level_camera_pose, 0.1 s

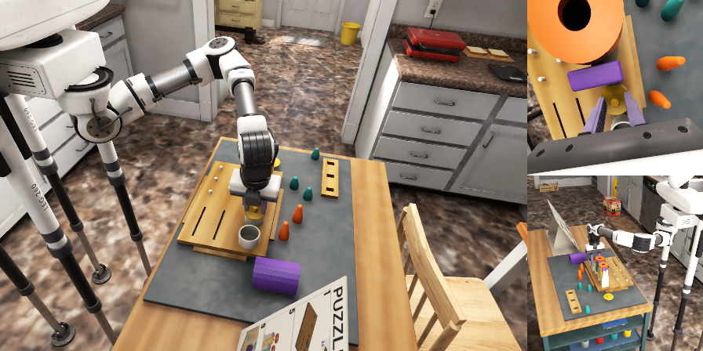R 19 594 557, 4 98 20, 98 0 -17, 32. Base. Camera 672, 4 66 75, 100 -7 0
R505648389504598520598500483032 B500500500

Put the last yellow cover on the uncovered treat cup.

R505647389
